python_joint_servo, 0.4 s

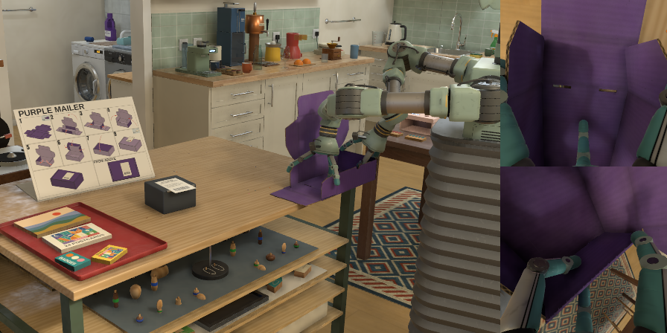R joints 100 22 -131 126 -158 89 -13, 465 -146 938, 48 -15 -86, 18 -95 27, 58, tips 0 -13 141, 73 41 146, -12 8 146. L joints 86 10 -106 77 -128 100 56, 544 65 923, 5 21 -98, 95 29 11, 142, tips 0 107 128, 92 -54 131, -57 -33 148. Torso joints 445. Base. Camera -52 1967 1587, 39 -87 -30, -91 -42 3
right.servo_j([1.742, 0.375, -2.290, 2.204, -2.755, 1.545, -0.220])
right.gripper.move(0.058)
right.move_thumb(0.000, -0.013, 0.141)
right.move_index(0.073, 0.041, 0.146)
right.move_middle(-0.012, 0.008, 0.146)
left.servo_j([1.498, 0.175, -1.846, 1.346, -2.238, 1.743, 0.975])
left.gripper.move(0.142)
left.move_thumb(0.000, 0.107, 0.128)
left.move_index(0.092, -0.054, 0.131)
left.move_middle(-0.057, -0.033, 0.148)
torso.move(0.445)
base.move(0.000, 0.000, 0.000)

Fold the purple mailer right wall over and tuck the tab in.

right.servo_j([1.735, 0.378, -2.289, 2.195, -2.753, 1.536, -0.221])
right.gripper.move(0.048)
right.move_thumb(0.000, -0.012, 0.141)
right.move_index(0.065, 0.039, 0.149)
right.move_middle(-0.019, 0.009, 0.148)
left.servo_j([1.482, 0.140, -1.893, 1.310, -2.263, 1.757, 0.981])
left.move_index(0.099, -0.058, 0.124)
left.move_middle(-0.052, -0.029, 0.151)
